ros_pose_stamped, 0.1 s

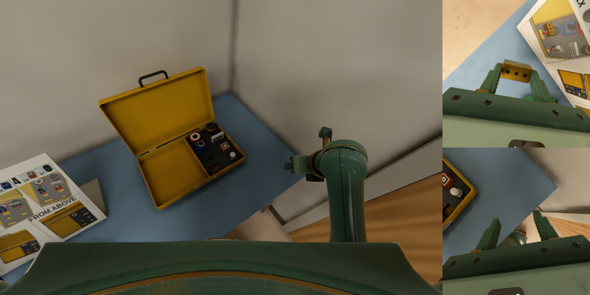R 365 -253 184, 42 0 -91, 0 -100 1, 61. L 1 701 84, 5 18 -98, 95 -33 -1, 51. Base. Head 0 56. Camera 108 1 676, 56 0 -83, 0 -100 0
right_pose: {position: {x: 0.3650, y: -0.2534, z: 0.1841}, orientation: {x: 0.977, y: 0.001, z: 0.214, w: 0.003}}
right_gripper: {position: 0.0611}
left_pose: {position: {x: 0.0014, y: 0.7014, z: 0.0838}, orientation: {x: -0.811, y: -0.578, z: -0.073, w: 0.059}}
left_gripper: {position: 0.0514}
base: {forward: 0.0000, left: 0.0000, turn_left: 0.000}
head: {pan: 0.001, tilt: 0.976}

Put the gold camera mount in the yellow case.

right_pose: {position: {x: 0.3651, y: -0.2536, z: 0.1839}, orientation: {x: 0.977, y: 0.001, z: 0.213, w: 0.002}}
left_pose: {position: {x: 0.0324, y: 0.6547, z: 0.0935}, orientation: {x: -0.824, y: -0.560, z: -0.072, w: 0.054}}
left_gripper: {position: 0.0414}
base: {forward: 0.0002, left: -0.0001, turn_left: 0.000}
